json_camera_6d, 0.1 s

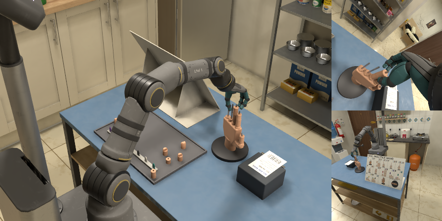R 243 -13 1532, 2 83 56, 92 -24 32, 28, tips 13 19 104, 20 60 105, 5 60 106. Base. Camera 1111, 0 -80 -59
{"arm": {"position": [0.243, -0.013, 1.532], "rotation": [-0.395, -0.513, 0.762, 0.918, -0.235, 0.318], "gripper": 0.028, "thumb": [0.013, 0.019, 0.104], "index": [0.020, 0.060, 0.105], "middle": [0.005, 0.060, 0.106]}, "base": [0.000, 0.000, 0.000]}

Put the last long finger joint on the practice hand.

{"arm": {"position": [0.243, -0.031, 1.520], "rotation": [-0.391, -0.514, 0.763, 0.920, -0.233, 0.315], "gripper": 0.028, "thumb": [0.013, 0.019, 0.104], "index": [0.020, 0.060, 0.105], "middle": [0.005, 0.060, 0.106]}, "base": [0.000, 0.000, 0.000]}
